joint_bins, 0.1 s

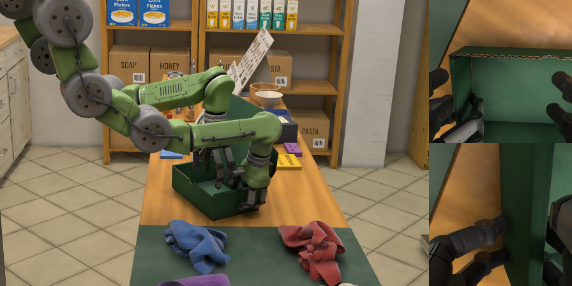R joints 7 15 28 49 156 117 42, 566 -192 867, -2 26 -97, -5 96 26, 2, tips 19 2 142, 18 21 145, -18 21 144, -18 2 142. L joints -38 31 10 66 129 136 81, 493 -129 947, 0 0 -100, -6 100 0, 99, tips 18 57 147, 18 -58 146, -18 -57 147, -18 57 147. Torso joints 810. Base. Camera -272 -1541 1592, 45 83 -33, 88 -47 3

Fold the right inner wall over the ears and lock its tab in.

128 127 128 128 128 128 128 0 128 128 128 128 128 128 128 128 128 128 128 128 129 128 128 128 128 128 127 200 128 128 128 128 128 128 128 128 128 128 128 128 128 128 128 128
